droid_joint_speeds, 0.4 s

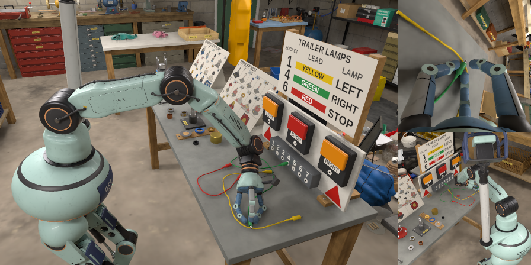R joints -3 64 68 118 -69 17, 585 -168 840, -5 -82 -57, -89 -23 40, 21, tips 0 -19 146, 16 9 146, -16 10 147. Torso joints 288. Base. Camera 430 -835 1545, -2 87 -50, 100 2 1

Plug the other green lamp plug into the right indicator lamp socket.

[0.01, 0.01, -0.01, 0.00, 0.01, 0.00, 0.94, 0.000, 0.006, 0.000, -0.010, -0.005, 0.000, 0.004, -0.003, -0.001, 0.000, 0.000, 0.000, 0.000]
